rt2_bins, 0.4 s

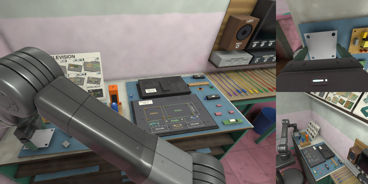R 418 559 43, 0 -1 -100, 100 -6 0, 99. Base. Camera -10 163 637, 74 -14 -66, -18 -98 0

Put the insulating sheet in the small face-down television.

0 129 97 180 128 128 129 49 128 128 128
